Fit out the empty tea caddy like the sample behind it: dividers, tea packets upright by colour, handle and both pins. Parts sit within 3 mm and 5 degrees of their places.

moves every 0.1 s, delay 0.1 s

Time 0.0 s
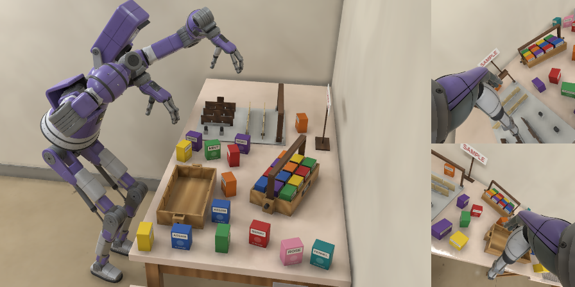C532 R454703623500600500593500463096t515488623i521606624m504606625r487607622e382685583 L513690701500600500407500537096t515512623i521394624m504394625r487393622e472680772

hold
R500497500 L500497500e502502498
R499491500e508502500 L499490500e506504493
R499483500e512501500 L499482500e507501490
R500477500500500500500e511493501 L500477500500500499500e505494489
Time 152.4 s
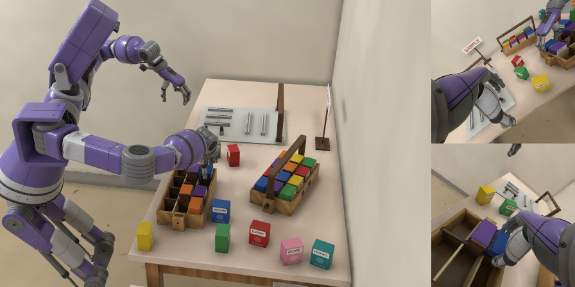C532 R495747599501600500516500599059t516509625i524582625m507582626r490543555e448685518 L463717678499600500402499522074t515498624i523409625m506409625r490460566e379680726

R496476493500503500500t500486500i499515500m500516500r500499505 L542513470500492499500e557513486
R491476484500507500500r500499506 L542513470501492499500
R486477472500511501500 L541512471501492499500
R481478462500513501500i500501500r500499504 L542514470500492500500
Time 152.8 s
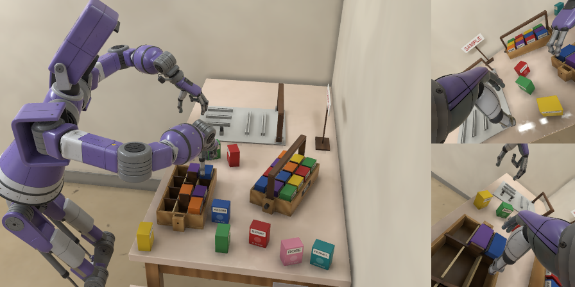C532 R493738596501600500521500598091t515493625i524599625m507599626r490541561e446681513 L481722665500600500401500510074t515498624i523409625m506409625r490460566e403686720

R477482458500514500500t500501500e468484460 L542514471500492500500
R476483456500514500500r500500501e463485460 L542515470501492499500
R476484456500514501500 L541515470501492499500
R476486456500514501500 L540516471500492499500
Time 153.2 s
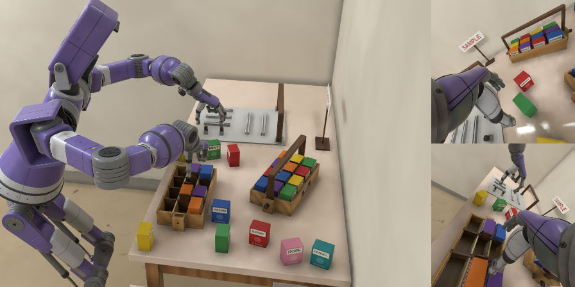C532 R484730579501600500541500591092t516494625i524600625m507601626r490540565e432674496 L499728652499600500400499498074t515498624i523409625m506409625r490460566e424691707

R476486456500514501500 L540518473500492499500e532506462
R476486455500513501500 L538522474501492499500e528507461
R476487455500513501500 L529521481501493499500e520507468
R476487455500514501500 L516522489
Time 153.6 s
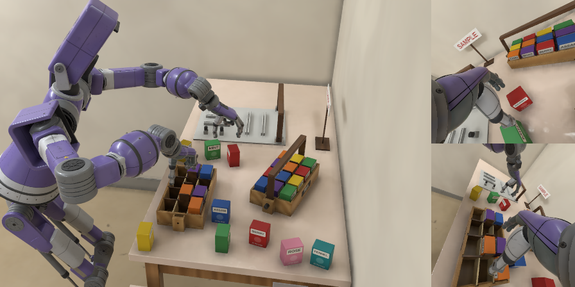C532 R474724560501600500558499581092t516494625i524600625m507601626r490540566e413674482 L516736640499600500401499487074t515498624i523409625m506409625r490460566e438695691

R477487457500514501500 L507514496500498499500
R476487456499514501500
R476487455499514501500
R476487455500514501500
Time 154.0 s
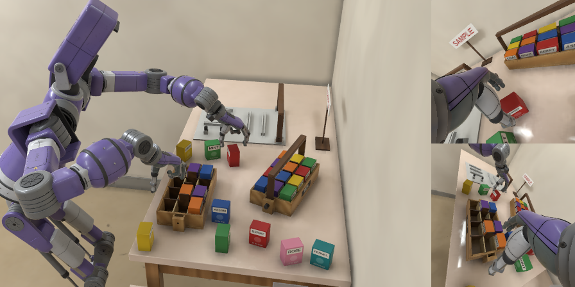C532 R463718540500600500574499567092t516494625i524600625m507601626r490540566e391679474 L520742637500600500402500483074t515498624i523409625m506409625r490460566e441697685

R477487456500513501500
R477487456499513501500e460519502
R481490463499511501500e469517503
R485492471499509501500e478513503
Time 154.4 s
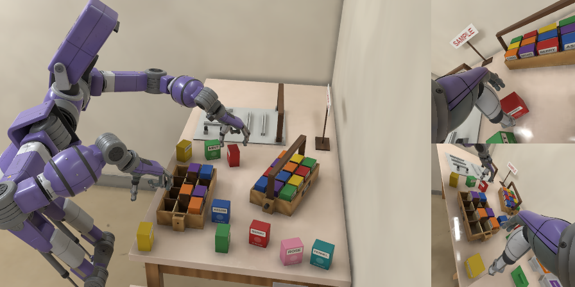C532 R453712521500600501586500550092t516494624i524600625m507601626r490540566e371687473 L520742637500600500402500483074t515498624i523409625m506409625r490460566e441698685

R492495483499505500500
R497498493
hold
R501500500500500501500
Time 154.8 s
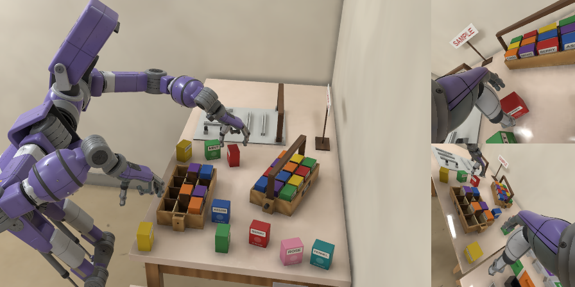C532 R449710513500600500591500543092t516494624i524600625m507601626r490540566e365690475 L520742637500600500402500483074t515498624i523409625m506409625r490460566e441698686

hold
L500501500t500498500i500502500m500501500
L500506500t500492500i500507500m500507500
L500512500t500487500i500513500m500512500
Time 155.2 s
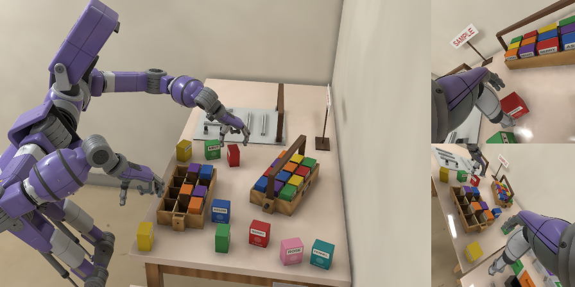C532 R449710513499600500591500542092t516494624i524600625m507601626r490540566e365690474 L520742637500600500402500483074t515498624i523409625m506409625r490460566e441698686

L500516500t500487500i500512500m500512500
L500515501t500489500i500512500m500512500
L500510501t500490500i500512500m500512500
L500505500t500491500i500505500m500505500
